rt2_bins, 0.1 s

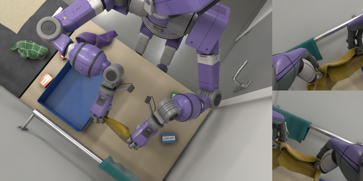R 533 -26 293, 39 16 -90, 92 -16 37, 0, tips 13 45 122, 19 59 126, 3 58 126, -12 51 122. L 555 115 293, 36 -24 -90, -90 15 -40, 5, tips 17 -41 123, 20 -62 126, 4 -60 126, -13 -54 121. Base. Camera 498 108 1302, -13 -7 -99, -44 90 0

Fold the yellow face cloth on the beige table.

0 128 128 128 128 128 128 255 128 128 128 128 128 128 128 128 128 128 128 128 128 128 128 128 128 128 239 127 135 130 128 124 129 128 126 128 128 127 128 128 128 128
